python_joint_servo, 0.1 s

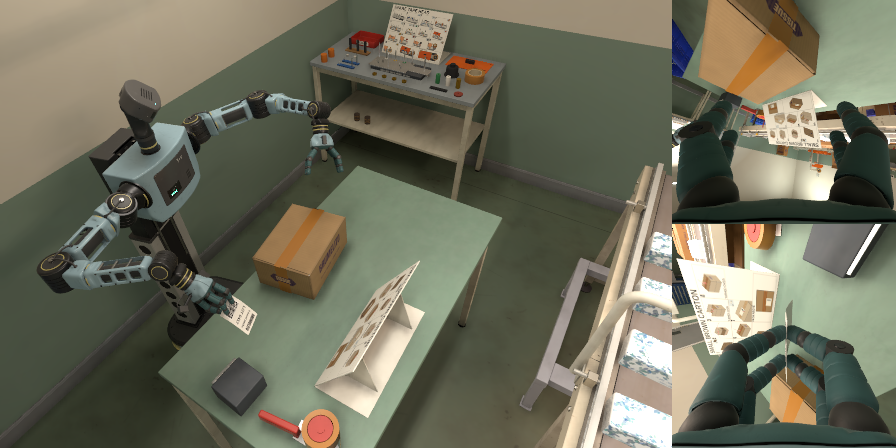R joints 64 95 -59 117 -101 52 24, 523 -407 261, 69 6 -72, -72 -4 -69, 0, tips 19 -3 130, 19 8 130, -19 8 130, -19 -3 130. L joints 100 47 -89 67 -56 73 56, 618 205 317, 24 -61 -75, 82 54 -18, 109, tips 19 63 131, 19 -62 131, -19 -63 131, -19 63 131. Torso joints 752. Base. Camera 1118 -974 1338, -26 65 -72, 95 31 -6
right.servo_j([1.114, 1.657, -1.036, 2.041, -1.769, 0.900, 0.418])
right.gripper.move(0.000)
right.move_thumb(0.019, -0.003, 0.130)
right.move_index(0.019, 0.008, 0.130)
right.move_middle(-0.019, 0.008, 0.130)
right.move_ring(-0.019, -0.003, 0.130)
left.servo_j([1.746, 0.826, -1.549, 1.177, -0.980, 1.273, 0.972])
left.gripper.move(0.109)
left.move_thumb(0.019, 0.063, 0.131)
left.move_index(0.019, -0.062, 0.131)
left.move_middle(-0.019, -0.063, 0.131)
left.move_ring(-0.019, 0.063, 0.131)
torso.move(0.752)
base.move(0.000, 0.000, 0.000)

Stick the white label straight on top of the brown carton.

right.servo_j([1.135, 1.590, -0.995, 2.075, -1.631, 0.917, 0.233])
right.move_thumb(0.019, 0.007, 0.124)
right.move_index(0.019, -0.008, 0.121)
right.move_middle(-0.019, -0.010, 0.121)
right.move_ring(-0.019, 0.013, 0.120)
left.move_thumb(0.018, 0.063, 0.131)
left.move_middle(-0.019, -0.064, 0.131)
